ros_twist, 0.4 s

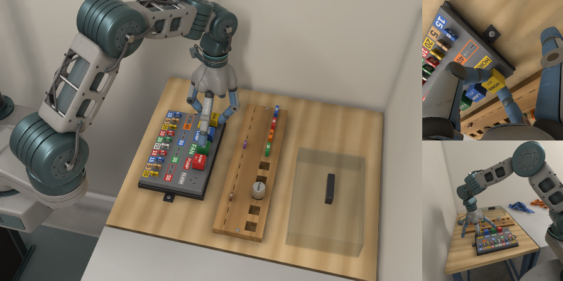R 461 291 860, 1 -15 -99, 100 0 1, 20, tips 0 -18 155, 101 0 154, 0 21 157, -105 0 153. Base. Camera 675 -619 1833, -15 64 -75, 97 24 1

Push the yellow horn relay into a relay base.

twist: {linear: {x: 0.000, y: -0.001, z: -0.005}, angular: {x: 0.00, y: 0.00, z: 0.00}}
gripper: {position: 0.005}
thumb: {thumb_x: 0.000, thumb_y: 0.000, thumb_z: 0.000}
index: {index_x: -0.005, index_y: 0.000, index_z: 0.001}
middle: {middle_x: 0.000, middle_y: 0.000, middle_z: 0.000}
ring: {ring_x: -0.005, ring_y: 0.000, ring_z: -0.002}
cmd_vel: {linear: {x: 0.000, y: 0.000}, angular: {z: 0.000}}
